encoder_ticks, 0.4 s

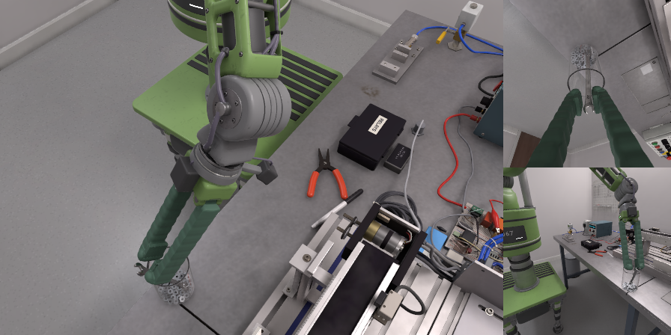R joints -43 66 68 -44 44 -78, 730 400 903, 46 -24 -86, 46 89 0, 19. Torso joints 96. Camera 870 689 1534, -48 -36 -80, -60 80 1
1562,2799,2820,1545,2549,1165,19,96

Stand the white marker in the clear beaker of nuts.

1562,2798,2821,1546,2548,1164,28,96
